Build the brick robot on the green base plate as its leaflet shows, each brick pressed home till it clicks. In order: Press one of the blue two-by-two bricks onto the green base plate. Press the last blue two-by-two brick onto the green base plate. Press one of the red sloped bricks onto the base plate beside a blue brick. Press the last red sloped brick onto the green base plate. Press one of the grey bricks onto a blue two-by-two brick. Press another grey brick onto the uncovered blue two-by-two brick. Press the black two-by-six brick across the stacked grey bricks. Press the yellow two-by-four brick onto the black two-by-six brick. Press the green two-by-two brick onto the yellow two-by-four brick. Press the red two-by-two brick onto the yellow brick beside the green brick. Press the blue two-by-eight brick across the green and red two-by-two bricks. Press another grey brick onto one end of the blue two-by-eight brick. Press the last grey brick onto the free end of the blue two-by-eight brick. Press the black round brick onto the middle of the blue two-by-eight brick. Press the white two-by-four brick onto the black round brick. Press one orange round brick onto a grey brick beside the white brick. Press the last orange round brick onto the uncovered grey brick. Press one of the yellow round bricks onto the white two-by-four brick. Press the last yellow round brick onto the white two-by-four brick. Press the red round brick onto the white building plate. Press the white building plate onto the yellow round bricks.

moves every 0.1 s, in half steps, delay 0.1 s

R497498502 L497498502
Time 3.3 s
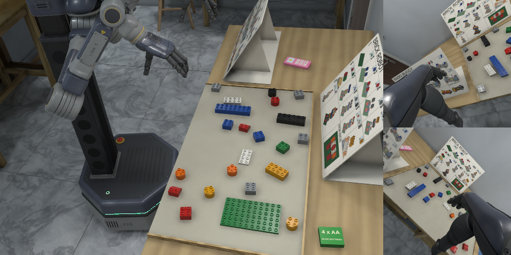C542 R463672508500600500600500496096t515488623i521606624m504606625r487607622l472604602e389677485 L489672587500600500400500504096t515512623i521394624m504394625r487393622l472396602e408674588

R497494502 L497494502
R498480501e500484500 L498482501e500482500
R500464503e500466500 L500464503e500466500
R498452504e502456499 L498452504e502454499
R498448504e503454498 L497450502e503454498
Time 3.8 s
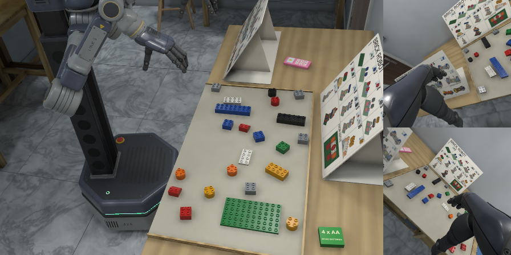C542 R464665508500600500600500496096t515488623i521606624m504606625r487607622l472604602e390670484 L489665587500600500400500504096t515512623i521394624m504394625r487393622l472396602e408667588

R497452502e502456499 L498454501e502458499
R498458501e498462501 L498458501e500460500
R498460501e497462502 L497460502e498460501
R497468502e494468505 L497468502e497466502
R497482502e494484505 L498482504e497480502
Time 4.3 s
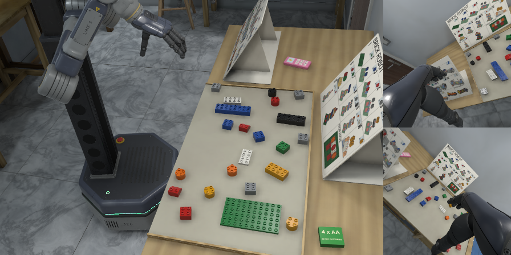C542 R463654508500600500600500496096t515488623i521606624m504606625r487607622l472604602e390658485 L489654587500600500400500504096t515512623i521394624m504394625r487393622l472396602e408656588

hold
hold
hold
hold
L497498502
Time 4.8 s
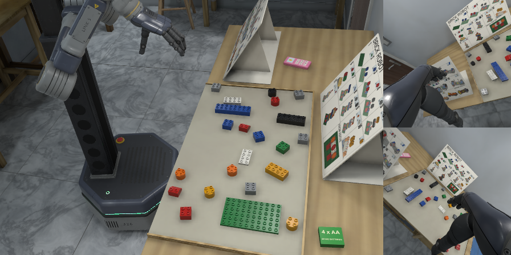C542 R464654508500600500600500496096t515488623i521606624m504606625r487607622l472604602e389658485 L489654587500600500400500504096t515512623i521394624m504394625r487393622l472396602e408655588

B501498499
B502492497
B503484495
B505476493
B507469491
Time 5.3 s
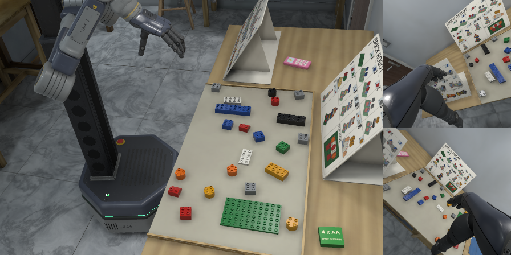C542 R463653501500600500600500495096t515488623i521606624m504606625r487607622l472604602e389658478 L490653580500600500400500505096t515512623i521394624m504394625r487393622l472396602e409655581

B508463489
B509457487
B511452485
B512449484
B512446483
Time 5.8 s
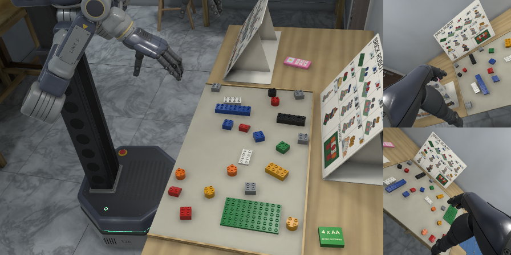C542 R462653472500600500599500490096t515488623i521606624m504606625r487607622l472604602e386658454 L492653549500600500401500510096t515512623i521394624m504394625r487393622l472396602e412655555

B512443483
B512441482
B512441482
B512442482
B512444483
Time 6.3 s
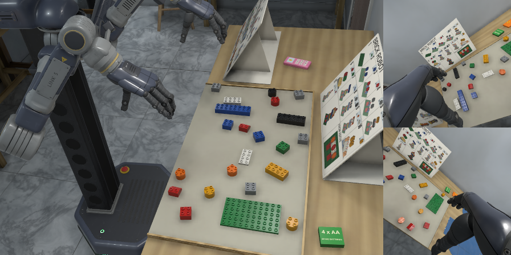C542 R457654434500600500599500483096t515488623i521606624m504606625r487607622l472604602e381658422 L493654509500600500401500517096t515512623i521394624m504394625r487393622l472396602e413655521

B512447484
B511451485
B510455486
B508460487
B507467489
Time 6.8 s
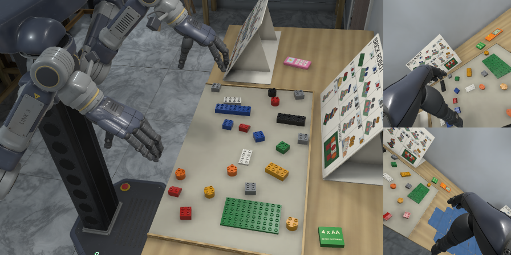C542 R452654404500600500597500477096t515488623i521606624m504606625r487607622l472604602e375658395 L492654477500600500403500523096t515512623i521394624m504394625r487393622l472396602e412655493

B506474492
B505480494
B503488496
B501495499
hold
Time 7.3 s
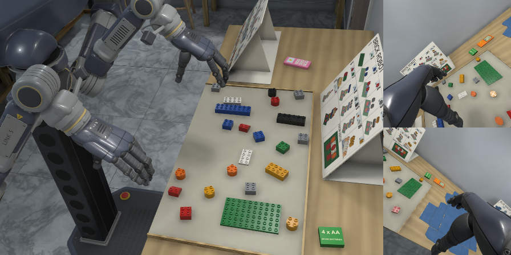C542 R449654393500600501597500475096t515488623i521606624m504606625r487607622l472604602e372657386 L491654465500600500403500525096t515512623i521394624m504394625r487393622l472396602e412655483

hold
hold
hold
hold
hold
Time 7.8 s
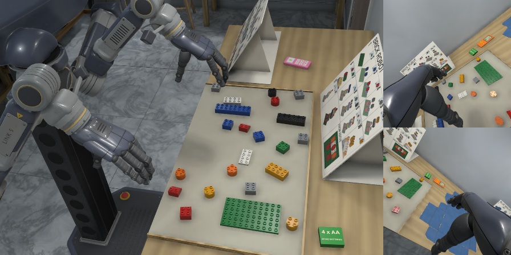C542 R449654393500600500597500475096t515488623i521606624m504606625r487607622l472604602e372658386 L491654466500600500403500525096t515512623i521394624m504394625r487393622l472396602e412655483

hold
hold
hold
Li501500500r500508501l500501501
Li502500500m501500500r500538496l502520507
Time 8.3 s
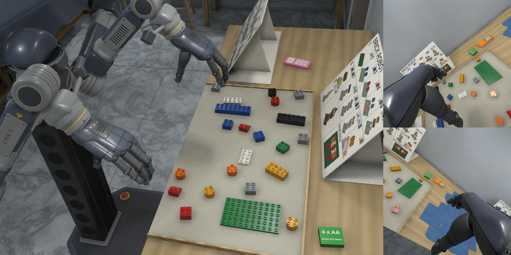C542 R449653393500600500597500475096t515488623i521606624m504606625r487607622l472604602e372658386 L491653466500600500403500525096t515512623i521394624m504394625r488395622l472396602e412655483

Lm502500500r502563471l505552499
Li502500500r502555450l507563471
Lr502528451l505543452
Lr501505472l502514460
Ll501500484
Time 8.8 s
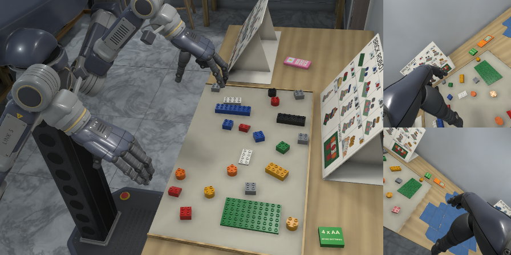C542 R449653393500600500597500475096t515488623i521606624m504606625r487607622l472604602e372658386 L491653466500600500403500525096t515512623i524395624m506394625r490460569l478462565e412655483

Lr500499497l501500498
Lr500500498l501500498
Ri501500500r500492501l500499501 Ll500499497
Ri502500500m501500500r500462496l502480507
Rm502500500r502437471l505448498
Ri502500500m502500500r502446450l507437471
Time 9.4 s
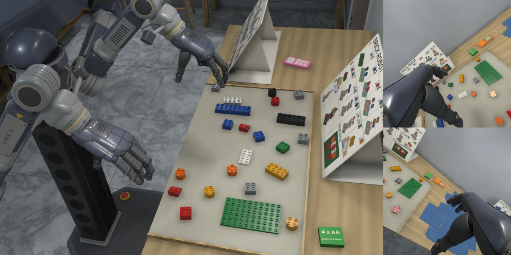C542 R449653393500600500597500475096t515488623i523605624m505606625r487568616l474581609e372658386 L491653466500600500403500525096t515512623i524395624m506394625r490460566l479461560e412655483

Rr502472451l505457452
Rr501495472l502486460
Rl500500482
Rr500501497l500501496
Rr500500498l501500498 E508502
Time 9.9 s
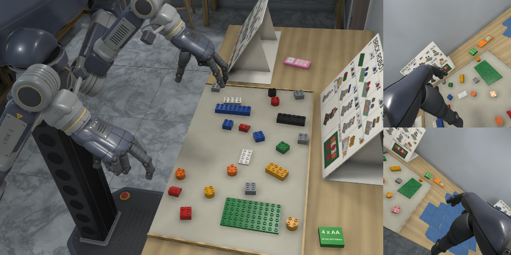C542 R449653393500600500597500475096t515488623i524605624m506606625r490540567l478539561e372658386 L491653466500600500403500525096t515512623i524395624m506394625r490460566l479461560e412655483

E531507
E563515
E595522
E617527
E623528
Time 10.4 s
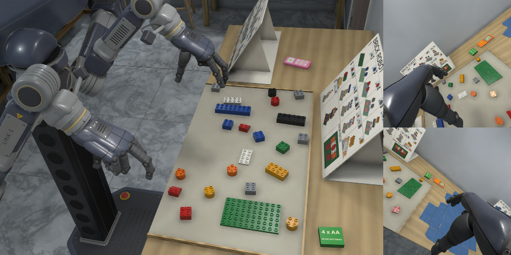C542 R449653393500600500597500475096t515488623i524605624m506606625r490540566l479539560e372658386 L491653466500600500403500525096t515512623i524395624m506394625r490460566l479461560e412655483

E613526
E587520
E552512
hold
hold
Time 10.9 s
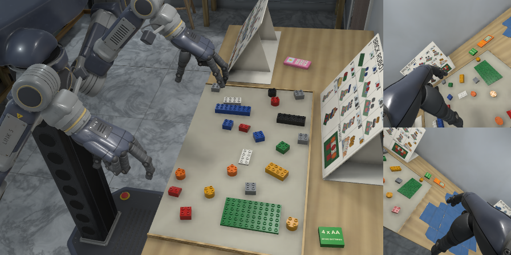C542 R449653393500600500597500475096t515488623i524605624m506606625r490540566l479539560e372658386 L491653466500600500403500525096t515512623i524395624m506394625r490460566l479461560e412655483

hold
hold
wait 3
L500496502
L506490502496498496500
L516482503494494492500e518506499
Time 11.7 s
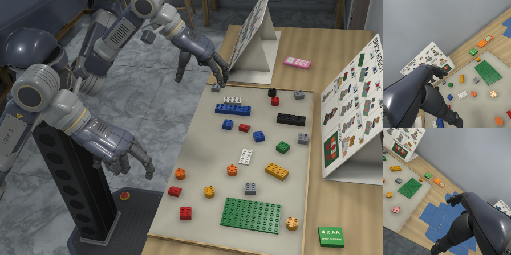C542 R449653393500600500597500475096t515488623i524605624m506606625r490540566l479539560e372658386 L492653465501600499403501524096t515512623i524395624m506394625r490460566l479461560e412655483

L524472504491492491500e532510498
L528464504487492489500e542512499
L534456506483490485500e542510499
L539450508483488481500e550514503
L541444507483488479500e565516506
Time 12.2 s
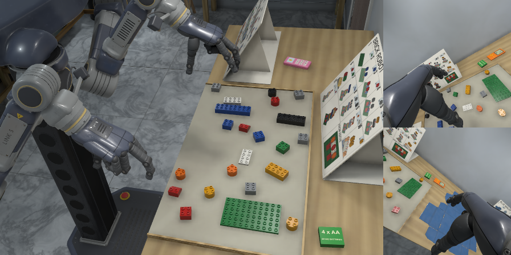C542 R449653393500600500597500475096t515488623i524605624m506606625r490540566l479539560e372658386 L501642466514598488402516514096t515512623i524395624m506394625r490460566l479461560e424658483

L543440507481488477500e569516510
L543438507480490475500e573516513
L541438507482490475500e579518521
R498498502 L537442508482492475500e584518529
L532446506484494475500e586520537
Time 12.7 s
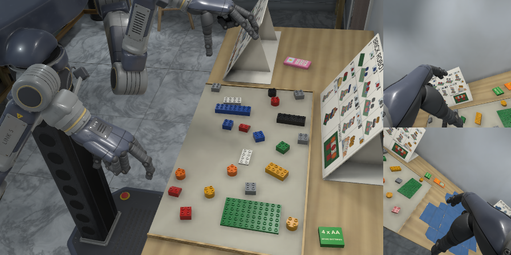C542 R449653393500600500597500475096t515488623i524605624m506606625r490540566l479539560e372658386 L514625466538589474408539500096t515512623i524395624m506394625r490460566l479461560e445662488

L530458504488496475500e587520545
L528470500493498478500e585520553
L526486496495500482500e584518561
L524504495497500484500e579520571
L524524497501502490500e573520578
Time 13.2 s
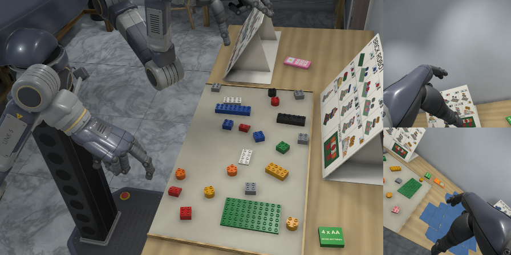C542 R449653393500600500597500475096t515488623i524605624m506606625r490540566l479539560e372658386 L522619465555578471417556495096t515512623i524395624m506394625r490460566l479461560e468668503

L526544498506502496500e565518582
L528564502508502501500e558516589
L529582508508502505500e550516593
L527596516509500511500e542514594
L526610526511498517500e532512592
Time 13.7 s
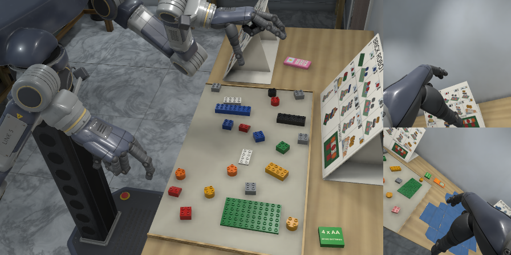C542 R449654393500600500597500475096t515488623i524605624m506606625r490540566l479539560e372658386 L530639466553582476416554500096t515512623i524395624m506394625r490460566l479461560e483672528

L522620537511496521500e524510591
L517626545512494525500e516510589
L509626554510490527500e507508584
L502624560510488527500e501508578
L496620564510488527500e497508572
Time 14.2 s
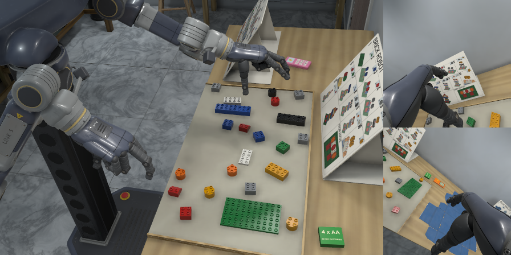C542 R449653393500600500597500475096t515488623i524605624m506606625r490540566l479539560e372658386 L534674479534593489406534497096t515512623i524395624m506394625r490460566l479461560e486675552

L490612565508488530500e494506566
L486602565506486528500e492504559
L482592561506486526500e489504551
L477578556505488522500e489504543
L477564550505488520500e490502535
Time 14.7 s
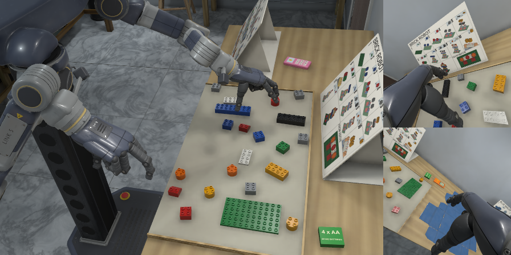C542 R449653393500600500597500475096t515488623i524605624m506606625r490540566l479539560e372658386 L529702496511599497401510487096t515512623i524395624m506394625r490460566l479461560e483677568

L479554541503490518500e492502527
L482542531503492514500e493502520
L487528523502494508500e495500512
L493514514502496504500e498500506
L496504506500498502500e500500502
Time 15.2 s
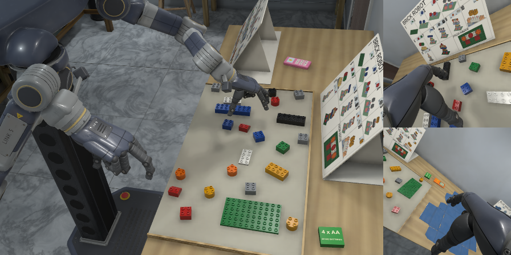C542 R449653393500600500597500475096t515488623i524605624m506606625r490540566l479539560e372658386 L525712503500600500402500480096t515512623i524395624m506394625r490460566l479461560e481678573

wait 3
L498498502
hold
L496496504
hold
hold
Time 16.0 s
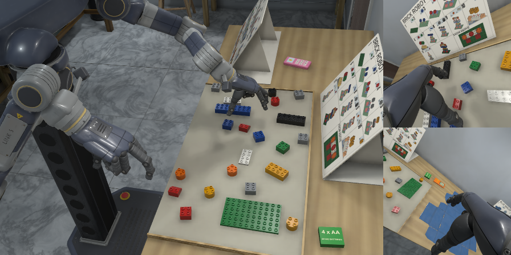C542 R449653393500600500597500475096t515488623i524605624m506606625r490540566l479539560e372658386 L525712504500600500402500479096t515512623i524395624m506394625r490460566l479461560e481678574

hold
R501516514t500508501i500489501m500492500 L512520497t500492501i500511501m500508500
R506534530500502498500t500512501i500485501m500488500 L525542490t500488501i500515501m500512500
R511554543t500512501i500487500m500488500 L535562486t500488501i500513500m500512500
R515572555498502500500t500512500i500489500m500488500 L539572486t500488500i500511500m500512500e499508482
R516584565498504500500t500513500i500488500m500488500 L529562490t500487500i500512500m500512500
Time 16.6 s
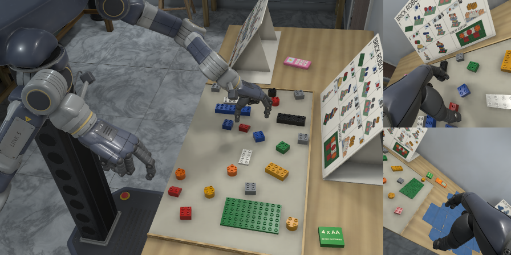C542 R451663400500600500597500474077t515500624i524590625m506594625r490540566l479539560e373667390 L531723501499600500402500479077t515500624i524410625m506406625r490460566l479461560e481680570

R516590569500504500500t500513500i500487500m500488500e503564540 L516544495t500487500i500513500m500512500
R516592569500504500500t500512500i500495500m500488500e501564548 L504522498t500488500i500505500m500512500
R516590569500504500500t500504500i500495500m500495500e503564554 Lt500496500i500505500m500505500
R516588569500504498500t500503500m500495500e498560560 Lt500497500m500505500
R516588567500504498500t500499500i500499500m500499500e492548561 Lt500502500i500501500m500501500
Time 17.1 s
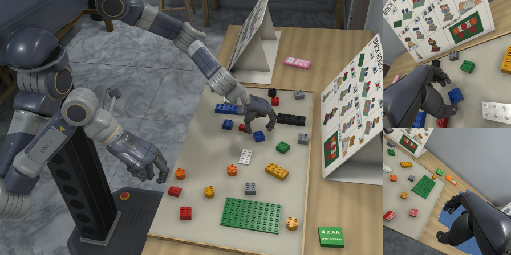C542 R457688418500600500596500471048t515515624i524577625m506579625r490540566l479539560e372685404 L534731500500600500402500479048t515485624i524423625m506422625r490460566l479461560e480681569

R518584567t500506499i500497499m500496499r500500499l500500499e488520531 Lt500494499i500503499m500504499r500500499l500500499
R518582565498502500500t500502500i500499500m500499500r500500501l500501500e495484482 Lt500498500i500501500m500501500r500500501l500501500
R516586565498504500500t500505500i500497500m500497500r500501500e519464451 L500500502t500495500i500503500m500503500r500499500l500500499
R516592567500504500500t500499500i500501500m500500501r500500501e549468443 Lt500500501i500499500m501500500r500500501l501500500
R514588561i500501500e561484456 Li500499500
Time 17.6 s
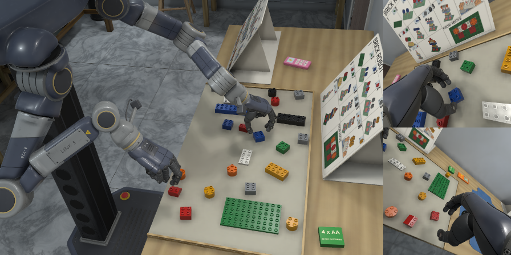C542 R462712436500600500594500467040t515519624i524574625m506575625r490540566l479539560e376682400 L534731500500600500402500479041t515481624i524426625m506425625r490460566l478461559e480681569

R511580553500502500500m500501500l500499500e549510489 Lt500501500m500499500
R508562538e534514502
R503542522e528500492
R499524510e519494489
Re508496496
